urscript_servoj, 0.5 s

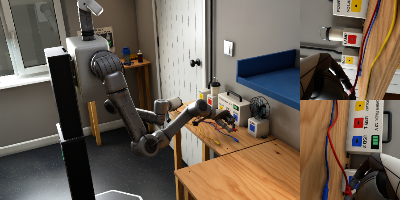R joints 10 21 -17 102 -10 -54 -24, 663 -346 64, 47 -61 -64, 79 61 0, 5, tips 17 36 122, 19 65 123, 7 48 70, -11 46 62. L joints 15 2 -54 84 -60 -95 42, 544 98 39, 23 76 -61, -95 3 -32, 2, tips 18 -38 122, 19 -64 124, 7 -49 68, -11 -46 61. Torso joints 784. Camera -213 -1528 845, 32 87 -38, 93 -37 -7
servoj([0.1677, 0.3668, -0.3036, 1.7876, -0.1813, -0.9442, -0.4234]) # right
rq_move(244) # right
set_thumb([0.017, 0.036, 0.122]) # right
set_index([0.019, 0.065, 0.123]) # right
set_middle([0.007, 0.048, 0.070]) # right
set_ring([-0.011, 0.046, 0.062]) # right
servoj([0.2621, 0.0319, -0.9343, 1.4664, -1.0514, -1.6619, 0.7282]) # left
rq_move(251) # left
set_thumb([0.018, -0.038, 0.122]) # left
set_index([0.019, -0.064, 0.124]) # left
set_middle([0.007, -0.049, 0.068]) # left
set_ring([-0.011, -0.046, 0.061]) # left
set_torso([0.784])

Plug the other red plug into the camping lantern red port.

servoj([0.1402, 0.3822, -0.3245, 1.8626, -0.1572, -0.9714, -0.4439]) # right
rq_move(255) # right
set_thumb([0.017, 0.039, 0.121]) # right
set_index([0.019, 0.063, 0.122]) # right
servoj([0.2280, 0.0353, -0.9823, 1.4132, -1.0937, -1.6824, 0.8453]) # left
rq_move(255) # left
set_thumb([0.019, -0.047, 0.119]) # left
set_index([0.020, -0.057, 0.121]) # left
